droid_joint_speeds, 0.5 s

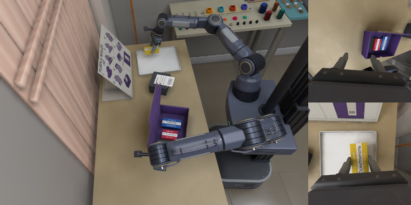R joints 50 61 70 50 -69 74 -20, 642 -476 875, 34 9 -94, 25 -97 0, 50. L joints 17 36 4 51 -3 95 -21, 548 348 1001, -5 -34 -94, -12 -93 34, 70. Torso joints 440. Base. Camera 525 707 1928, 7 -57 -82, -100 -4 -5

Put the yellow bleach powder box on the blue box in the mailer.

[0.23, -0.35, 0.11, 0.88, 0.07, -0.13, 0.61, 0.59, 0.00, 0.00, 0.00, -0.01, 0.00, 0.01, 0.00, 0.36, -0.002, 0.000, 0.000, 0.000]
